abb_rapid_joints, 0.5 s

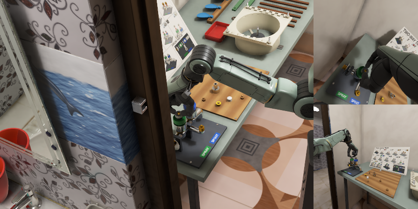R joints -87 10 109 -9 -92 18, 122 516 139, -6 -13 -99, 40 91 -14, 9, tips 22 35 129, 24 74 131, 8 53 80, -13 50 72. Torso joints 789. Camera -1084 283 1347, 71 18 -68, 15 -98 -10
MoveAbsJ [-86.7,10.5,108.5,-9.5,-91.8,17.6], vmax, fine, tool0;
g_MoveTo 9.0;
Set_thumb [22.0,35.1,129.3];
Set_index [23.7,73.7,130.7];
Set_middle [8.1,52.7,80.3];
Set_ring [-13.4,49.7,71.6];
Set_torso [788.8];

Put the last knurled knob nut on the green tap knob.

MoveAbsJ [-86.7,10.5,108.4,-9.5,-91.8,17.6], vmax, fine, tool0;
g_MoveTo 114.1;
Set_thumb [21.0,-11.9,148.0];
Set_index [29.2,121.4,150.6];
Set_middle [7.9,123.0,150.2];
Set_ring [-13.4,48.3,80.1];
